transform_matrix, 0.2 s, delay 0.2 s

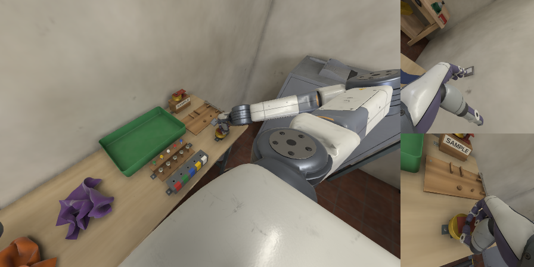R 333 -473 56, 0 0 -100, 85 -53 0, 2, tips 18 34 106, 18 58 108, 7 45 63, -10 42 56, -22 42 51. L 467 481 592, 98 19 9, 16 -94 29, 96, tips 15 12 123, 21 -106 124, 4 -106 125, -13 -107 122, -28 -104 102. Base. Head -47 51. Camera 101 -56 594, 43 -47 -77, -73 -68 0
right matrix: 0.527 0.850 -0.002 0.333 0.850 -0.527 0.000 -0.473 -0.001 -0.002 -1.000 0.056; gripper: 0.002; thumb: 0.018 0.034 0.106; index: 0.018 0.058 0.108; middle: 0.007 0.045 0.063; ring: -0.010 0.042 0.056; little: -0.022 0.042 0.051
left matrix: -0.142 0.158 0.977 0.467 0.271 -0.943 0.192 0.481 0.952 0.292 0.091 0.592; gripper: 0.096; thumb: 0.015 0.012 0.123; index: 0.021 -0.106 0.124; middle: 0.004 -0.106 0.125; ring: -0.013 -0.107 0.122; little: -0.028 -0.104 0.102
base: 0.000 0.000 0.000
head: -0.824 0.884

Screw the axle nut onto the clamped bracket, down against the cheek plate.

right matrix: 1.000 0.010 -0.001 0.332 0.010 -1.000 0.003 -0.471 -0.001 -0.003 -1.000 0.055; gripper: 0.000; thumb: 0.018 0.039 0.104; index: 0.020 0.051 0.104; ring: -0.010 0.043 0.056; little: -0.022 0.042 0.050
left matrix: -0.142 0.158 0.977 0.468 0.271 -0.943 0.192 0.480 0.952 0.292 0.091 0.592
